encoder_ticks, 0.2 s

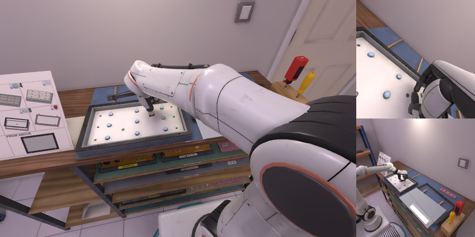R joints -24 -7 118 -44 43 32, 564 155 45, 4 -10 -99, 100 0 4, 0, tips 25 53 155, 26 79 157, 9 63 94, -14 59 84, -31 58 75. Torso joints 320. Base. Head -11 46. Camera 20 141 538, 68 -14 -72, -20 -98 0
1777,1971,3396,1544,2543,2413,0,25,53,155,26,79,157,9,63,94,-14,59,84,-31,58,75,320,0,0,2048,1918,2570

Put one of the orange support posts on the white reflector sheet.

1767,1980,3398,1531,2538,2438,0,26,55,154,26,77,156,9,63,94,-14,59,84,-30,58,76,320,0,0,2048,1918,2570
